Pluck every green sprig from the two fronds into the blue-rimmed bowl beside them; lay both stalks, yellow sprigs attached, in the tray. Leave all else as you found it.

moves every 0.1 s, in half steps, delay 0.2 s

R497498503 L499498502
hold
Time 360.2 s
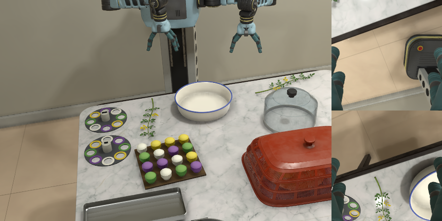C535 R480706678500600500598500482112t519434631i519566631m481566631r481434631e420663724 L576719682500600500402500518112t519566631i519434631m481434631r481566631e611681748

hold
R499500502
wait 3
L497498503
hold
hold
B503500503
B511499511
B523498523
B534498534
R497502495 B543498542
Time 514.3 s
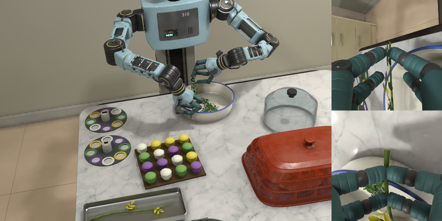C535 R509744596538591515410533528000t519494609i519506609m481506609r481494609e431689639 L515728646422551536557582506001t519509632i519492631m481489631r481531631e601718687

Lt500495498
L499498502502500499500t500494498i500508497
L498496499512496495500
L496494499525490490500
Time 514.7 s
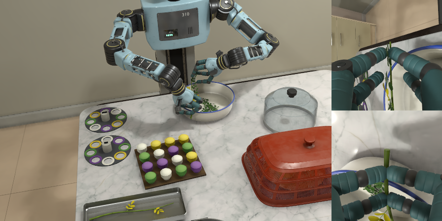C535 R509744596538591515410533528000t519494609i519506609m481506609r481494609e431689639 L515728646422551536557582506000t519509631i519493630m481489631r481531631e601718687

L497494497537486487500
L495492497543484485500
L495492497545484485500
L494490498543484485500
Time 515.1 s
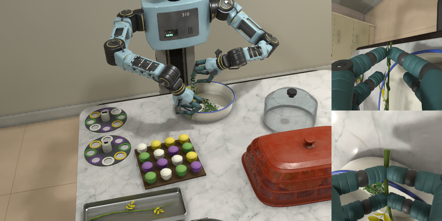C535 R509744596538591515410533528000t519494609i519506609m481506609r481494609e431689639 L515727646423550539560578518000t519508631i519493631m481489631r481531631e600718686

L497490497532488488500
L501484496520494493500
L515480491e503484490
L533476486502498499500
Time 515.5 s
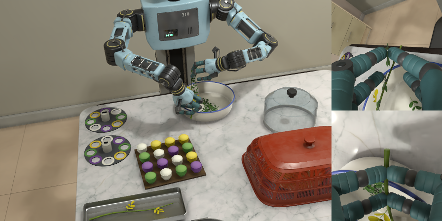C535 R509744596538591515410533528000t519494609i519506609m481506609r481494609e431689639 L514725645423547544564565542000t519508631i519493631m481489631r481531631e598716683

L555478473490500497500
L567488464474502497500
L570522454446504494500
L560558452423506492500
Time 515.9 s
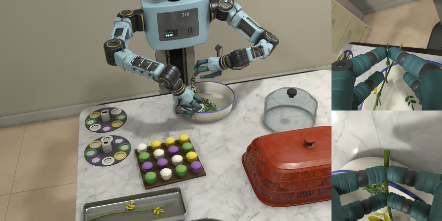C535 R509744596538591515410533528000t519494609i519506609m481506609r481494609e431689639 L519722642424547544564562545000t519508631i519493631m481489631r481531631e599713682

L540592451416508490500
L519606453420508489500
L496600462439506490500e504522524
L484582473458504493500
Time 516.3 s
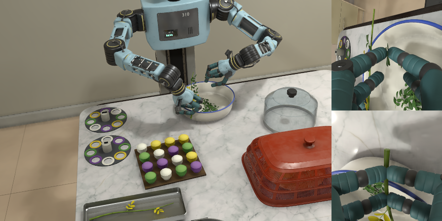C535 R509744596538591515410533528000t519494609i519506609m481506609r481494609e431689639 L530730633426563525567572517000t518508631i519493631m481489631r481531631e604713686

L483550485
L489524495490500497500
L496506499
hold
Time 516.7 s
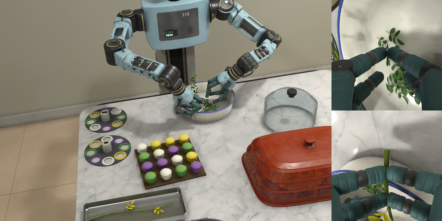C535 R509744596538591515410533528000t519494609i519506609m481506609r481494609e431689639 L529745627430571508570571493000t518508631i519493631m481489631r481531631e604717689

hold
Lt500500499i500501500
L499496502t499500500i500501500
L508478508503498503500t500502500i500498500m500498500r500502500
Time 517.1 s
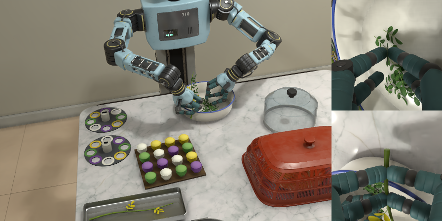C535 R509744596538591515410533528000t519494609i519506609m481506609r481494609e431689639 L528746627430571507571570493000t518508631i519493631m481489631r481531631e604717690

L515452514507496506500t500504500i500496500m500495500r500505500
L512420526514494510500t501511500i500489500m500492500r500506500
L496400532521492514500t500509500r500501500
L466406535526490517500r500496500
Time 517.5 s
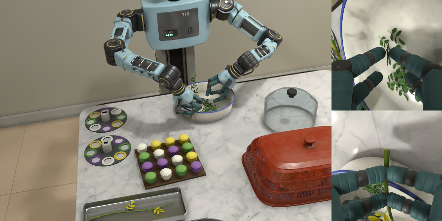C535 R509744596538591515410533528000t519494609i519506609m481506609r481494609e431689639 L530739629428569508569572497010t518514632i519488631m481485631r481534631e606715691

L437426533526488517500r500493500
L424468528519492513500r500491500
L427506520512496509500r500490500
L443526514t500499500r500490500e482516489
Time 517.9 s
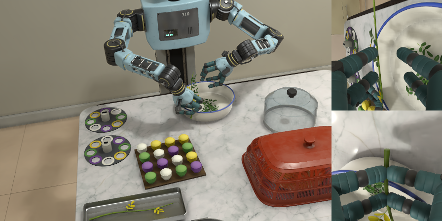C535 R509744596538591515410533528000t519494609i519506609m481506609r481494609e431689639 L524726634422561512563577510022t518520632i519481631m481481631r481531631e606713690

L460524510
L478514507
L491506504
hold
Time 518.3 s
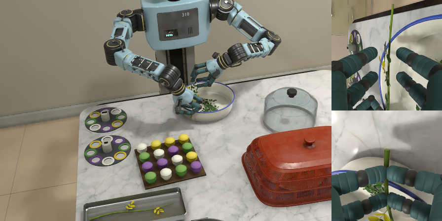C535 R509744596538591515410533528000t519494609i519506609m481506609r481494609e431689639 L514729636420559514560579514022t518519632i519481631m481481631r481520631e603716688

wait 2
Lt500492500i500504501m500504500r500505500
hold
Lt500491499m500504500r500505500
Lt500494499i500505500m500505500r500506500
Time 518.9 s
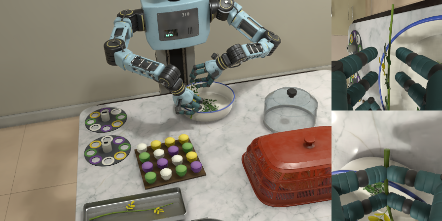C535 R509744596538591515410533528000t519494609i519506609m481506609r481494609e431689639 L514730636420559514560579514019t518517632i519482631m481481631r481520631e603716688

Li500506499m500505500r500506500
Li500506499r500506500
Lt501498499i500505499
Lt501496499i500506499
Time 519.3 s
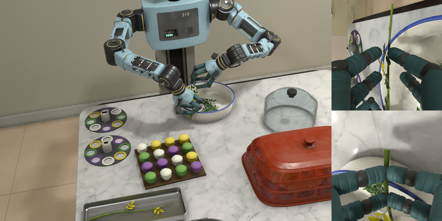C535 R509744596538591515410533528000t519494609i519506609m481506609r481494609e431689639 L514730636420559514560579514005t518508631i519487632m481487631r481527631e603716688

Lt501495499i500506499
Lt500495498i500507498
Lt500494498i500508497
Ri500490491 Lt499494497i500509497
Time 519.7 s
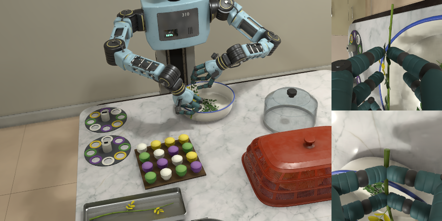C535 R509744596538591515410533528000t519494609i519506609m481506609r481494609e431689639 L514730636420559514560579514002t519507631i519489632m481489631r481531631e603716688

hold
L499498502502498499500
L498498499513494497500
L497494497526490496500
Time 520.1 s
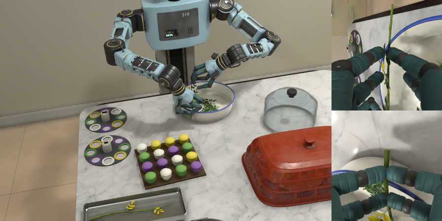C535 R509744596538591515410533528000t519494609i519506609m481506609r481494609e431689639 L514730636420559514560579514001t518506631i519490632m481489631r481531631e603716688

L495492497538484498500
L497492497544482497500
L497492497547480496500
L497492497545482495500
